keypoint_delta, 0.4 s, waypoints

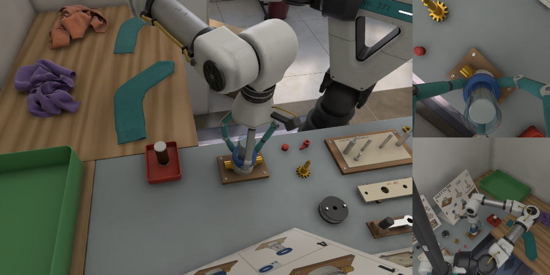R 87 532 352, 0 100 0, -91 0 -41, 51, tips 0 -31 199, 29 17 199, -27 16 199. Camera 593, -1 80 61, 100 1 0

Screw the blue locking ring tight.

R500500499480501439518500561t500530491i462477485m537480486
